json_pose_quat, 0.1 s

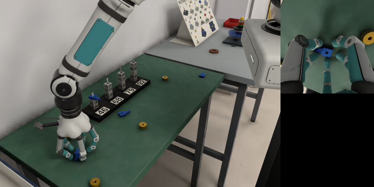R 634 204 14, 0 0 -100, -50 -87 0, 46, tips 0 -31 146, 29 -9 146, 18 25 146, -18 25 146, -30 -9 146. Base. Camera 295 741 599, 20 -83 -53, -97 -22 -2
{"arm": {"position": [0.634, 0.204, 0.014], "rotation": [0.001, -0.966, 0.257, -0.001], "gripper": 0.046, "thumb": [0.000, -0.031, 0.146], "index": [0.029, -0.009, 0.146], "middle": [0.018, 0.025, 0.146], "ring": [-0.018, 0.025, 0.146], "little": [-0.030, -0.009, 0.146]}, "base": [0.000, 0.000, 0.000]}

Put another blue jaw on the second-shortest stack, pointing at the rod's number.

{"arm": {"position": [0.633, 0.203, 0.012], "thumb": [0.000, -0.030, 0.147], "index": [0.028, -0.009, 0.147], "middle": [0.017, 0.024, 0.147], "ring": [-0.018, 0.024, 0.147], "little": [-0.029, -0.009, 0.147]}}
